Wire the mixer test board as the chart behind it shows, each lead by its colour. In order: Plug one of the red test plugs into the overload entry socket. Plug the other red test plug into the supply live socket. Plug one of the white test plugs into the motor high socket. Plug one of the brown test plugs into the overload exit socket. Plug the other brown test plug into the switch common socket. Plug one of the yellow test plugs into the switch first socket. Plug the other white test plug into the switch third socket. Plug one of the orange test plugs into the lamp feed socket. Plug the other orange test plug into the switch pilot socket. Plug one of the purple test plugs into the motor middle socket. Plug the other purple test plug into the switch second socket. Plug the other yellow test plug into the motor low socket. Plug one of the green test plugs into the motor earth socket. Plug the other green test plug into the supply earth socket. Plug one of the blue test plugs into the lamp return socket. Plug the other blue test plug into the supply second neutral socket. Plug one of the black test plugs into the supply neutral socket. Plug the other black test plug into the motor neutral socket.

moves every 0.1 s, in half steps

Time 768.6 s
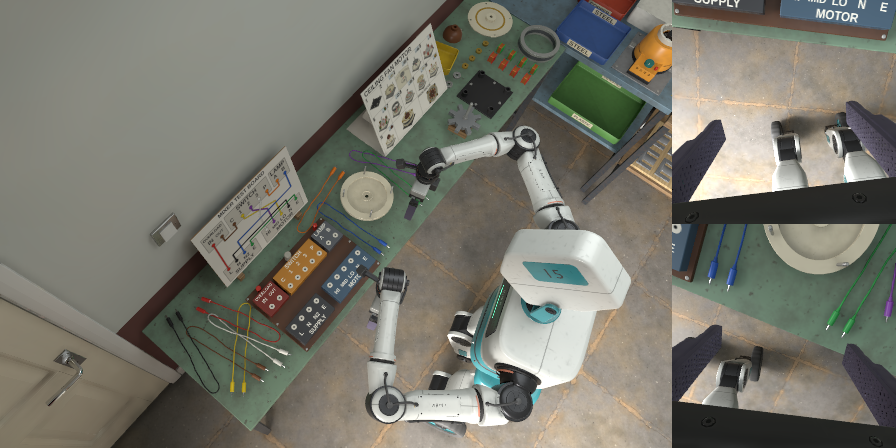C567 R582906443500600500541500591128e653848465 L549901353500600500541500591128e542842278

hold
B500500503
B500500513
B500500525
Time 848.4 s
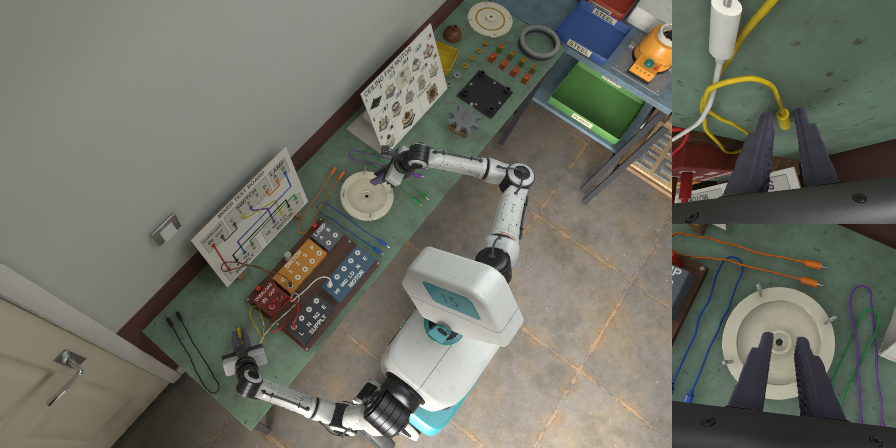C567 R550917468462591517541500591024e649857438 L439954343477569569405500468023e524923274

hold
L502502499500500500477
hold
hold
hold
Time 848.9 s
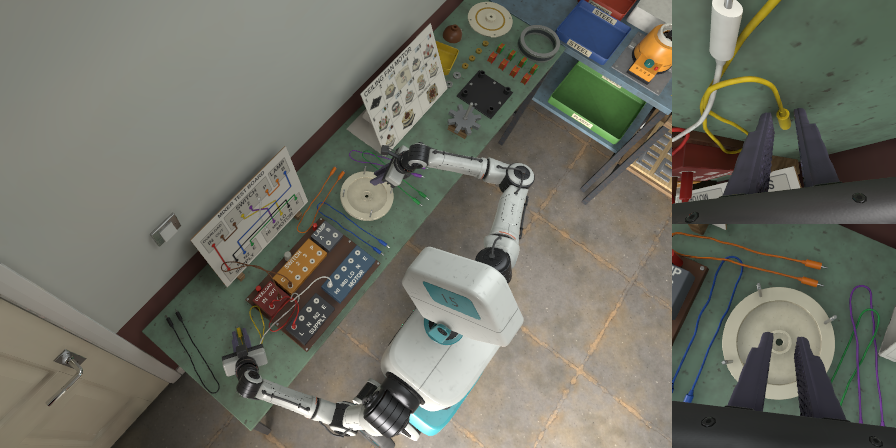C567 R550917468462591517541500591024e649857438 L439954343477569569405500468020e524924274

hold
hold
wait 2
L500494500
L501480502497504503500
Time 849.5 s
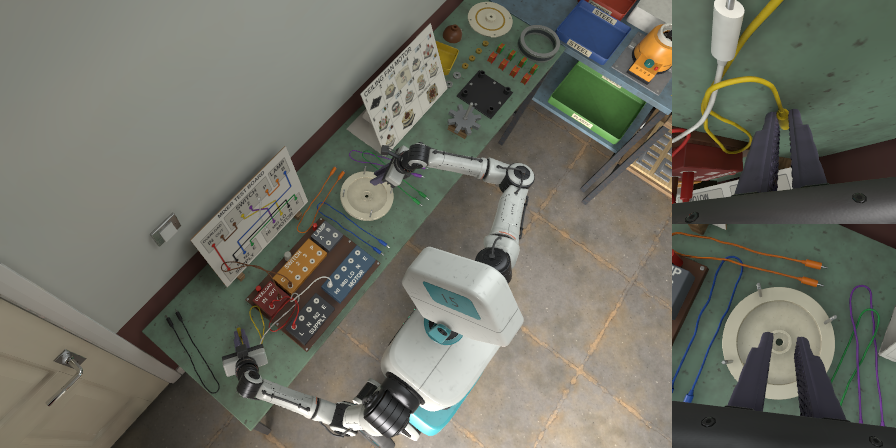C567 R550917468462591517541500591024e649857438 L439954343477569569405500468011e524924274

L503450507492516519500
L508424509485528535500
L508412509480536545500
L509410511478542549500
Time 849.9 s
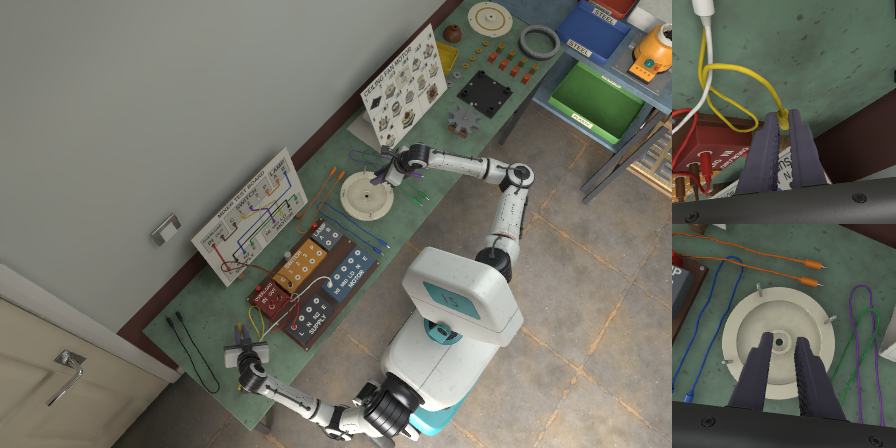C567 R550917468462591517541500591024e649857438 L440940344473571565404475487011e520922271

L513414513476544550500
L515418516473544550500
L520426522473544550500
L529438530472546548500e449474482
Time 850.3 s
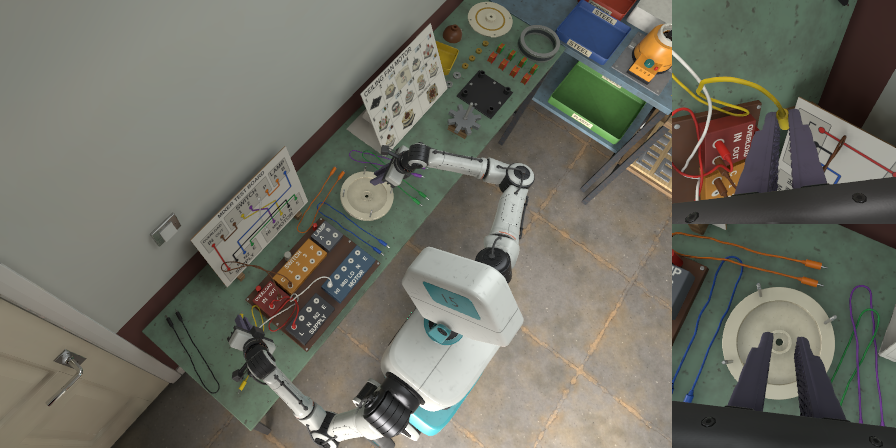C567 R550917468462591518541500591024e649857438 L444922348467572561423442526011e510918266

L540452540471546547500
L546464545470544545500
L550478549470544545500
L551488551467546545500
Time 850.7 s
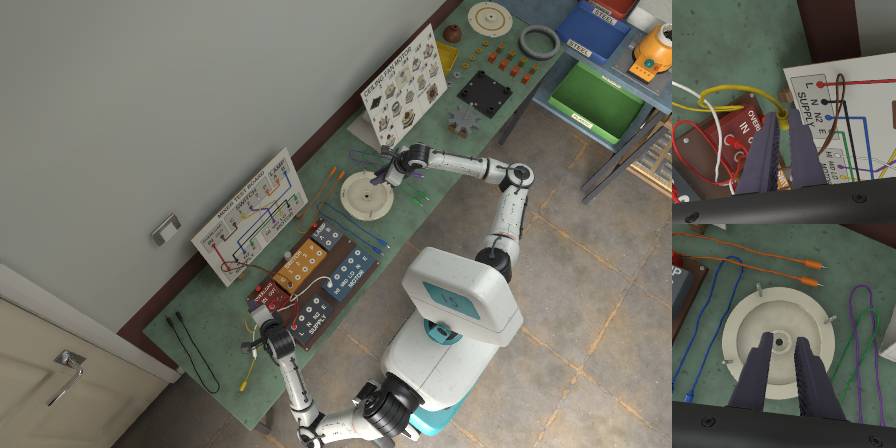C567 R550917468462591518541500591024e649858438 L454913358461573557462431562011e501913266

L553496553466546543500
L554498554466546543500
L557500554464546542500
L558500556463544540500
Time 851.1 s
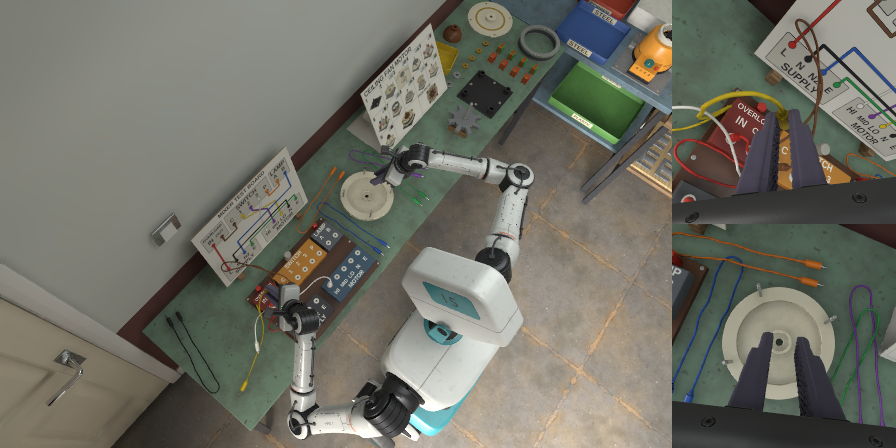C567 R550917468462591518541500591024e649858438 L466913369455573551509446584011e494908274

L561502559462544539500
L565504561460546537500
L566514562460546537500e486468575
L563530559464542535500
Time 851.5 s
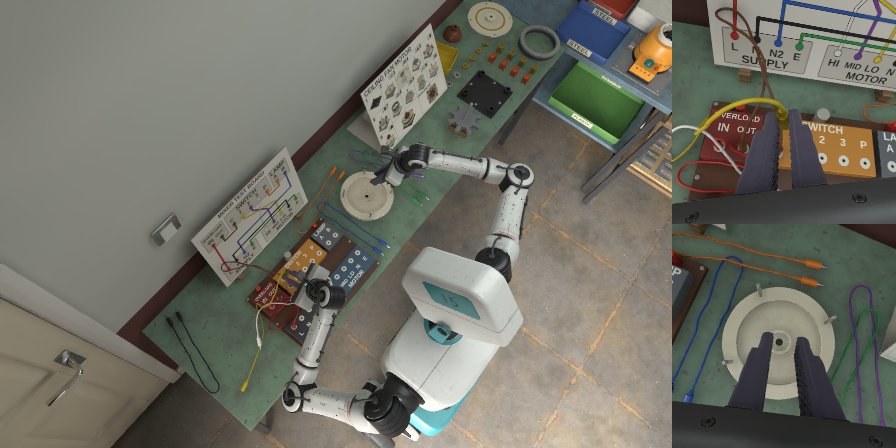C567 R550917468462591518542500591024e649858438 L479914382449573546550482585011e490902291

L544550542473530524500
L523560522484518513500
L509548508
L504528502
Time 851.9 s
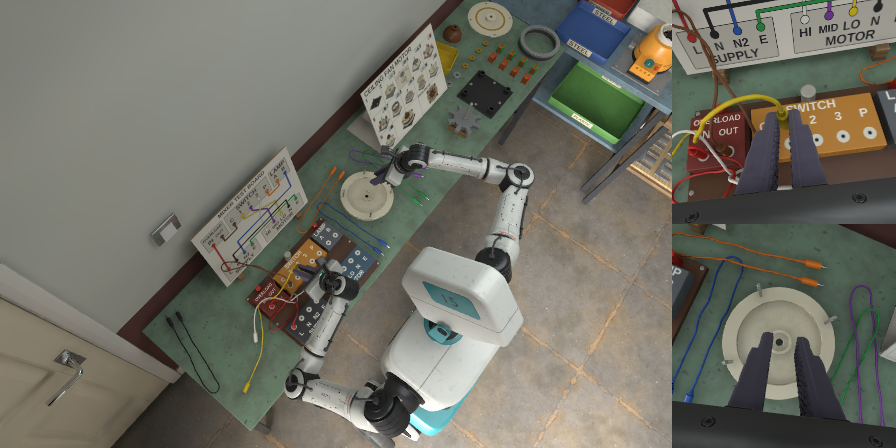C567 R550917468462591518541500591024e649858438 L486925389447572544564500577011e492902295

L502512499
hold
hold
hold
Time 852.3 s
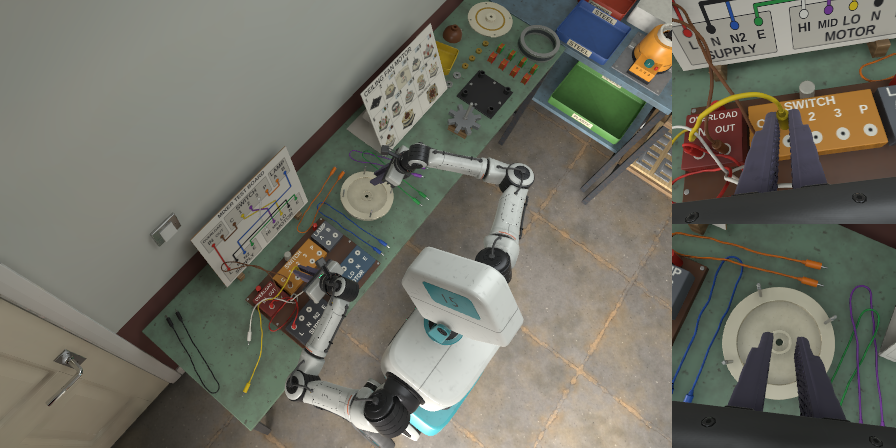C567 R550917468462591517541500591024e649858438 L486926389447573544564500577011e493903294

L500514500
L500528500
L500540500501500502500
L502544499e504510486
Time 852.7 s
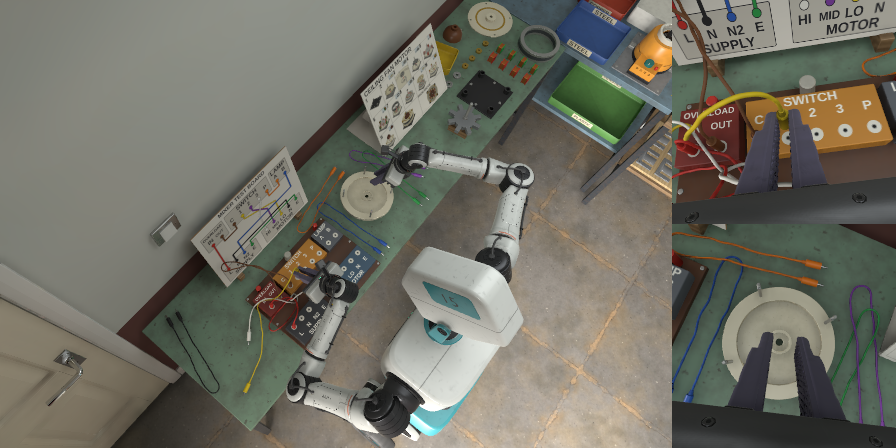C567 R550917468462591517541500591024e649858438 L486932388447572544563500577011e494905293

L502538499e502506490
L500526500500500500500
L500518500
L500516500
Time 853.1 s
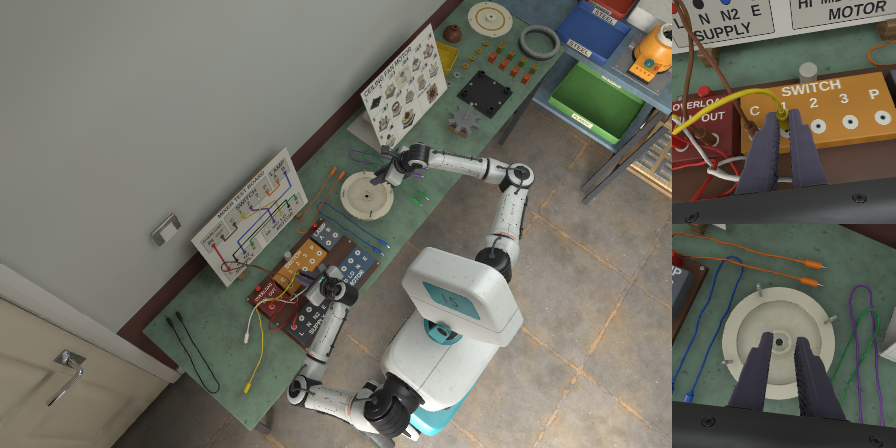C567 R550917468462591517541500591024e649858438 L486938388446572544563500577011e495906291

L500514500
L500510500
L500508500
hold
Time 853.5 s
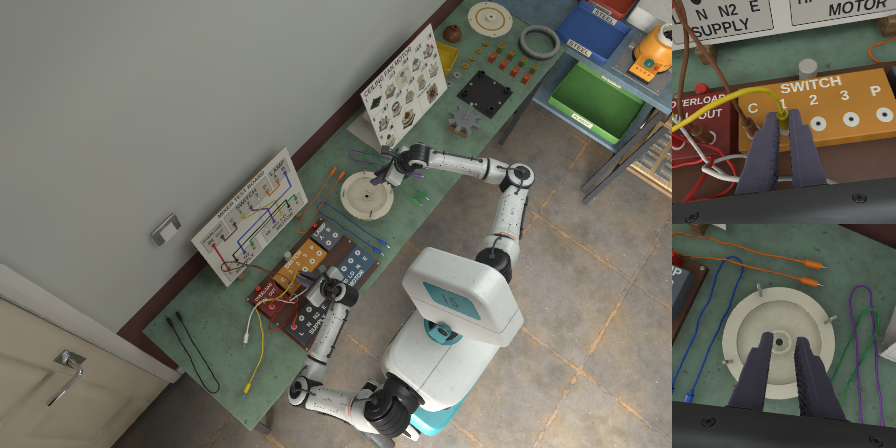C567 R550916468462591518541500591024e649858438 L486940388446572544563500577011e495906290

hold
L500516497497500497500
L501526494495500497500
L501536492493500495500
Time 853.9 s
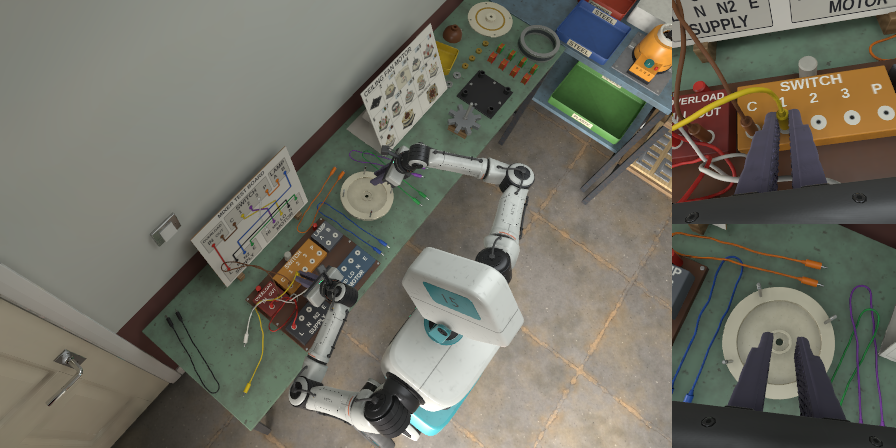C567 R550916468462591518541500591024e649858438 L486941388446572544563500577011e495907290

L503542487491500495500
L501542486489498493500
L501532489492498493500
L501516494495500497500
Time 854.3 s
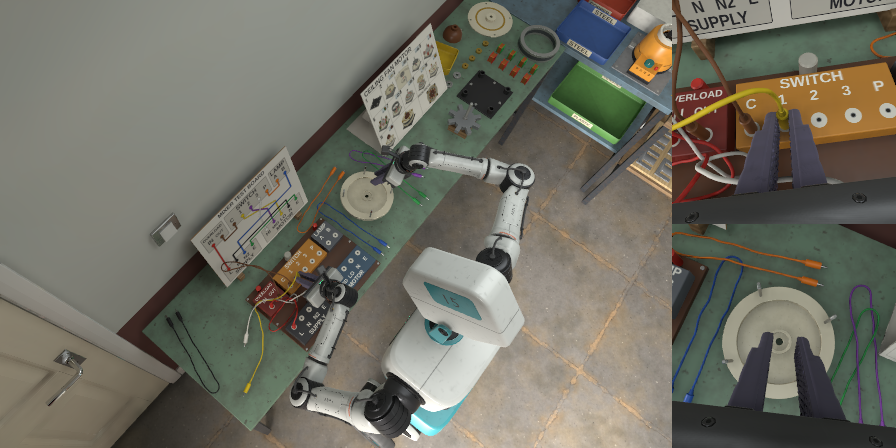C567 R551917468462591518541500591024e649858438 L486942388446572544563500577011e496907290

L499502498500500500500
L500498500
hold
hold
hold
